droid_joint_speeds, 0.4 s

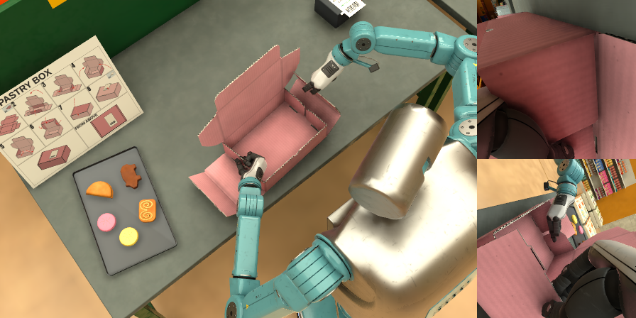R joints 73 53 -65 103 98 -57 -62, 520 -166 149, 34 9 -94, -10 99 6, 0, tips 14 41 123, 20 52 125, 3 54 126. L joints 17 33 -35 116 21 -35 -59, 516 119 45, 86 6 -50, -7 100 0, 0, tips 16 -38 124, 17 -49 125, 6 -45 63. Torso joints 267. Base. Camera -55 454 1527, 35 -20 -91, -61 -79 -6

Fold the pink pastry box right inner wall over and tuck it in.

[0.31, -0.39, -0.31, 0.14, -0.67, -0.19, 0.87, 1.00, 0.000, 0.000, 0.000, 0.000, 0.003, 0.001, 0.000, -0.001, -0.004, 0.00, 0.00, 0.00, -0.01, 0.00, 0.01, 0.00, 1.00, 0.000, 0.000, 0.000, 0.000, 0.000, 0.000, 0.000, 0.000, 0.000, 0.002, 0.000, 0.000, 0.000]
